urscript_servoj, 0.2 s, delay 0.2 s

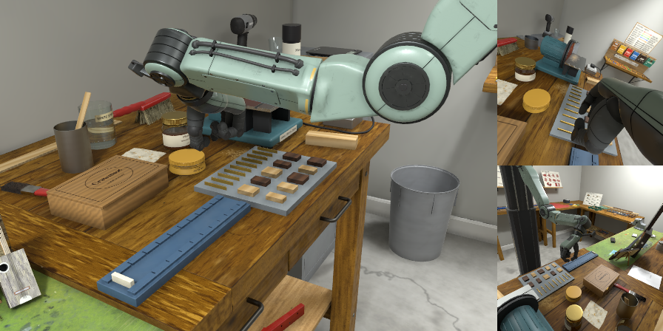R joints -12 31 66 -45 -96 105, 713 -31 116, 22 -13 -97, -9 -99 11, 2, tips 22 41 129, 24 71 130, 8 52 90, -13 48 80. Torso joints 809. Base. Camera 151 649 463, 52 -75 -41, -83 -56 -2
servoj([-0.2069, 0.5469, 1.1508, -0.7904, -1.6837, 1.8349])
rq_move(251)
set_thumb([0.022, 0.041, 0.129])
set_index([0.024, 0.071, 0.130])
set_middle([0.008, 0.052, 0.090])
set_ring([-0.013, 0.048, 0.080])
set_torso([0.809])
set_base([0.000, 0.000, 0.0000])

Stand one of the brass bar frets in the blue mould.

servoj([-0.1917, 0.5620, 1.0017, -0.7843, -1.5825, 1.9364])
set_thumb([0.023, 0.041, 0.129])
set_ring([-0.013, 0.049, 0.080])
set_base([0.000, 0.000, 0.0005])
